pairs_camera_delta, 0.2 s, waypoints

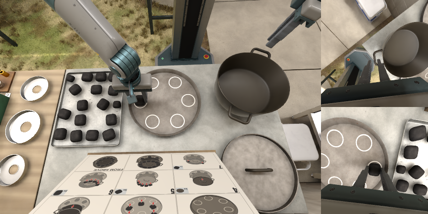R -90 -32 649, 3 35 94, -100 3 2, 43. L 416 -246 565, -11 35 93, -45 82 -36, 22. Camera 1426, -3 -34 -94

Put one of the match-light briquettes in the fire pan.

R: position x=+0 y=+0 z=+0 rotation rx=+0.1 ry=+0.0 rz=-0.2 grip=+12 | L: position x=+0 y=+0 z=+0 rotation rx=-0.2 ry=+0.2 rz=+0.3
